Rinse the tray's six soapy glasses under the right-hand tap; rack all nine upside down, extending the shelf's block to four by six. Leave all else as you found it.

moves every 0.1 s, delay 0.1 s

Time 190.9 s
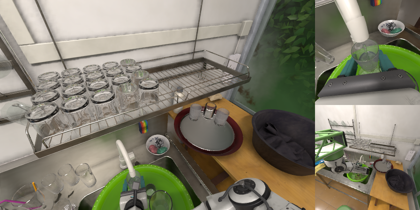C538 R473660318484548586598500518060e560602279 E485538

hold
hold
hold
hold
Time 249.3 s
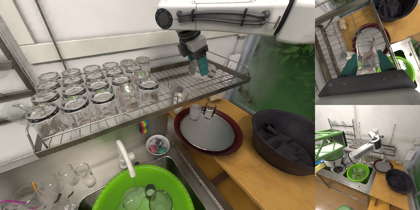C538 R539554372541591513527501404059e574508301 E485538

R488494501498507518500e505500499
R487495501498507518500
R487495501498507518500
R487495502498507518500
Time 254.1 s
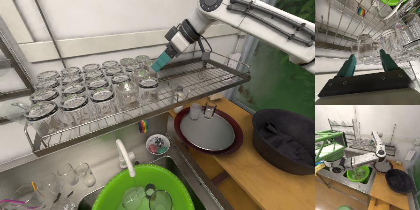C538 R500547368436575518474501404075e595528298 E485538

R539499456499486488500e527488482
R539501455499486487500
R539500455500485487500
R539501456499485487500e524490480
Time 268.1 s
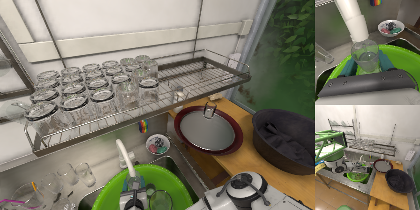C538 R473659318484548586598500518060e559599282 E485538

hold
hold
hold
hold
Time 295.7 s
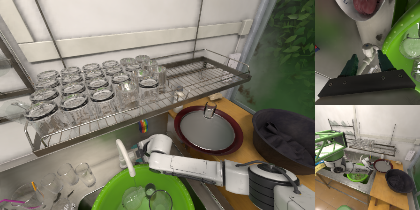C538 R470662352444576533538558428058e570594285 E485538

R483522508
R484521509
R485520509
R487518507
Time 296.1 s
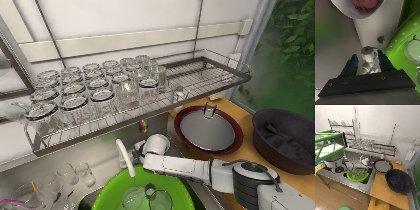C538 R464671356444576532538558428058e559594286 E485538

R492511504
hold
hold
R500499500500500500460
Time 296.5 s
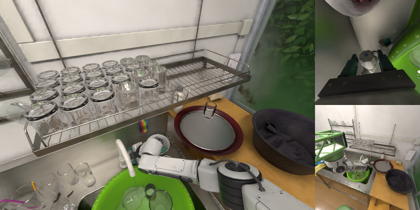C538 R461676358444576533538558428058e551594287 E485538

R500499500500500500460
R500500500500500500460
hold
R500500500500500500460
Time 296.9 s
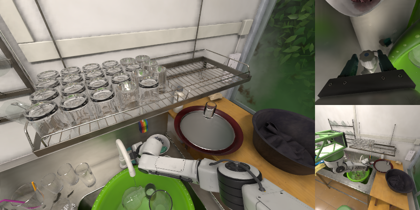C538 R461676358444576533538558428057e551594287 E485538

R500499500501500500460
R500499500501500500460
hold
hold
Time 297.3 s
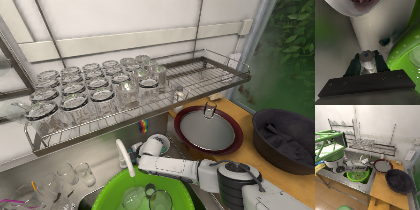C538 R461676358444576533537559428041e551594286 E485538

hold
R501499500495500497500
R501500499490500495500
R502500500487500492500e477472518
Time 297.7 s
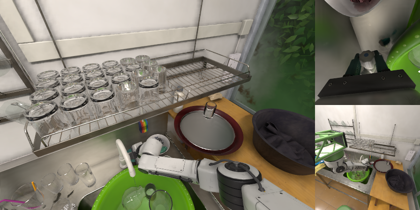C538 R461676358445578531538556427041e550593288 E485538

R502500499486500492500
R501500500487500492500
R501500499489500494513
R500499500494500497500
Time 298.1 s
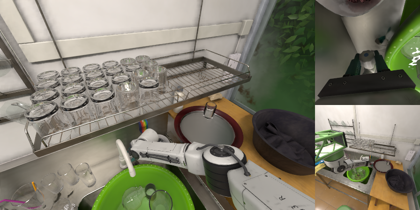C538 R461677357454587515543537418041e539584293 E485538

hold
R501499500499500499500
R501499500
hold
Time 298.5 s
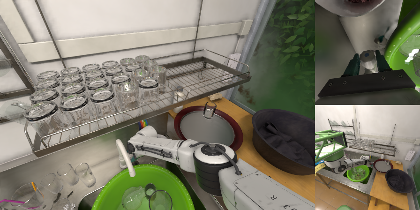C538 R461676357456589510544532416051e534582292 E485538

hold
hold
hold
R505492500505500502500
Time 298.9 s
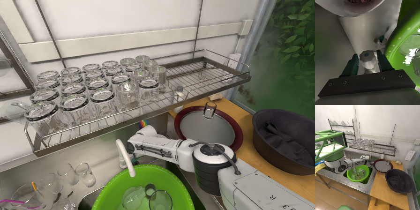C538 R461677357456589510544531416054e534582292 E485538

R509485498509500504522e552497510
R516480493512500506500e564496509
R518477488514499507500e565503499
R526472485514499503500e565507491
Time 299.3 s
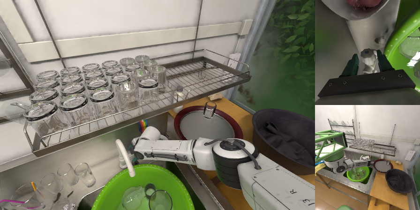C538 R465671356452586520543542420054e551581295 E485538

R535469482512498497500
R542468481509498492500
R545469481508498489500
R546470481507498487500
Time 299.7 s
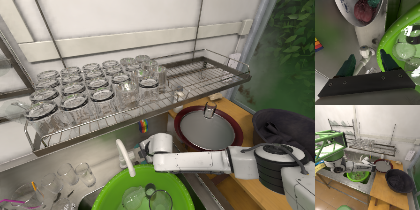C538 R478659349454582533546554430076e577582292 E485538

R547470480507498487500
R547469480507498487500
R547470480507498487500
R547470482507498487500
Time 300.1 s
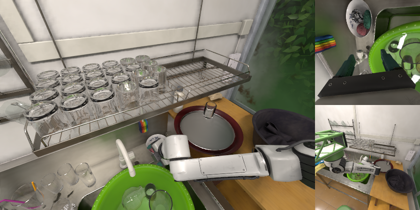C538 R498646340468585541557552437076e594573289 E485538

R548469483507498486500
R550469486507498485500e528463494
R552471490508498484500e526462493
R553473497509497484500e524463491
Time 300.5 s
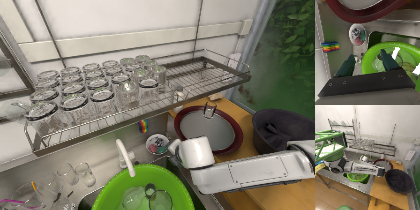C538 R518633333483585549568546444076e608561286 E485538

R553474503509497483500
R553476509510498482500
R552479514510498482500
R551481517509497482500
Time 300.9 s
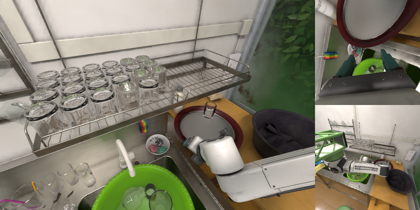C538 R540622333500580561580536452076e617546281 E485538

R550482519509497483500
R547483522510498483500
R544484525510498483500e511498488
R531488534509497484500e505511496
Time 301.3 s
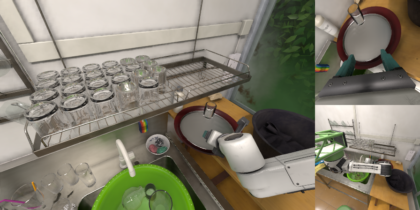C538 R561615341517568571589520460076e622535277 E485538

R517495545508498485500e491516509
R500502553506498488500e480522520
R489508554504499491500e473523525
R489514552503499494500
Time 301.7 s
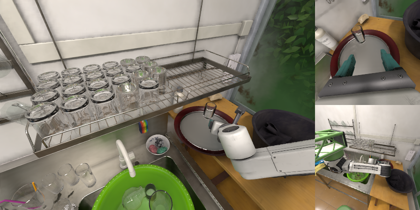C538 R569613359527555579593505464076e620541279 E485538

R495517552503499496500
R503520545503499498500e481532509
R507519535502500499500e488531502
R507514521501500500500e492517502
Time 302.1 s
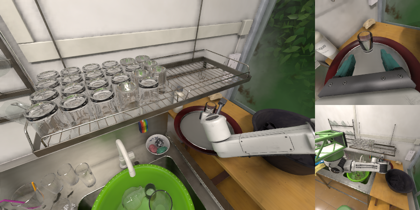C538 R567619381530550581594500466076e609551287 E485538

R503505509e496505502
hold
R499500500
hold
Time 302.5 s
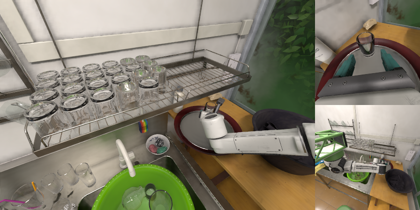C538 R569623386530549582594499465076e607555288 E485538

R500501502
R504502511
R507504520
R509507525
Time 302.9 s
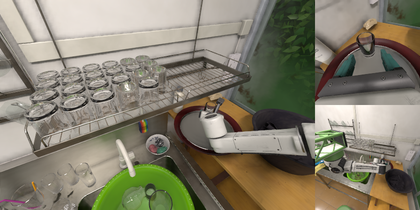C538 R570623388530549582594500466076e606556288 E485538

R509509524
R507509520
R505508515e492514500
R504507512e493516499
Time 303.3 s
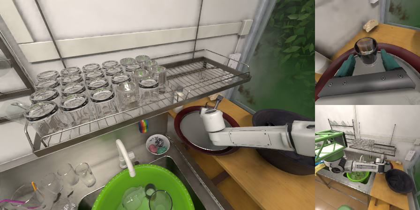C538 R573627398530549582594500465076e601559291 E485538

R505506510e494513499
R503503506e496506500
R501501502
hold
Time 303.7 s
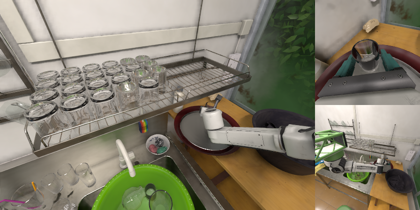C538 R575630402530549582594500465076e599564290 E485538

R500499500501500500460
R500499500501500500460
R500500499500500500460
hold
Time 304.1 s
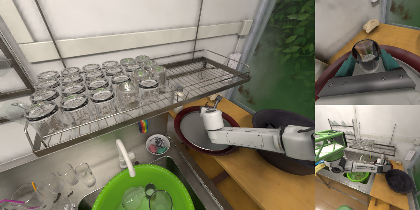C538 R575630402530548582594500465075e599564290 E485538

R500499500500500500460
R500499500500500500460
R500499500500500500490
R500499500500500500490
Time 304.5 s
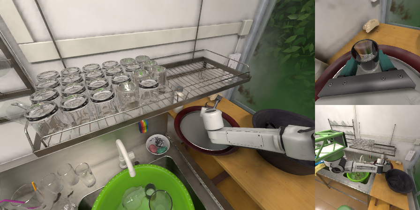C538 R575630402530549582594500466060e599564290 E485538

R500499500500500500490
hold
hold
hold
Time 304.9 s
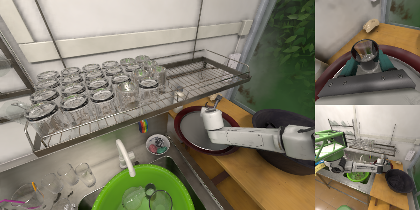C538 R575630402530549582594500466060e599564290 E485538

hold
R499485495
R496472488
R491473473
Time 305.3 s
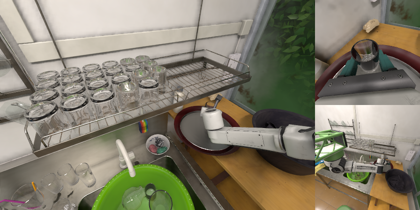C538 R574628402530549582594500466060e600563290 E485538

R485484458
R481492449e520495487
R481495447e516499488
R480498446e513504488
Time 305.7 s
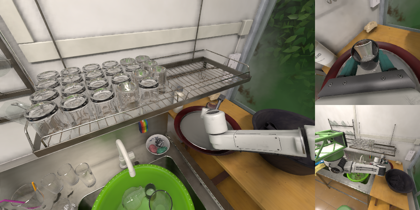C538 R569620386530549582594500466060e609558286 E485538

R480499446e510507489
R480499446e507508491
R481499446
R481497446498502501500
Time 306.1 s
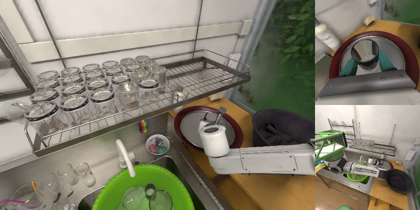C538 R561619364530549582594500466060e614560281 E485538

R482494448495503503500
R486490459491505506500
R493486471487507508500
R497485481484509509500
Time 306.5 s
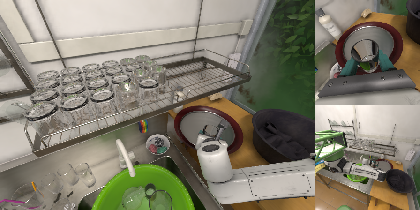C538 R554616343531555577593502462060e615563278 E485538

R499484486484509509500
R499484488485508510500
R499483488485508510500e502495500
R499483489485508509500e503481505
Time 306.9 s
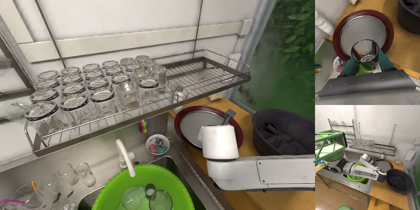C538 R553609336530575559587504451060e617563277 E485538

R499483489485508509500e505468507
R499481489485508510500e506460506
R499479488485508510500e507460503
R498476489486508511500e506469500
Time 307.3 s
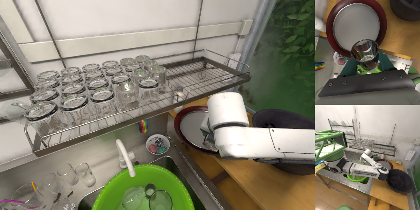C538 R553602331524590537580504440060e619552279 E485538

R497473491486508513500
R497468492487508514500
R497465493488507514500
R497462495489506514500
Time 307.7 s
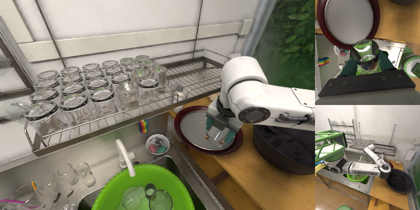C538 R551591327510598517572505430060e621542278 E485538

R496460496490506515500
R496457497491507516500e505489495
R496455498491507517500e505490495
R496454499492506517500e505489495
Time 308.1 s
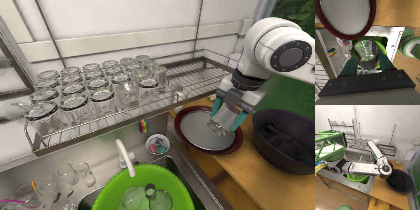C538 R550574326489599502563508423060e624538276 E485538

R495455501492506517500
R494456509492507517500
R494458520493507516500
R494467535495507513500
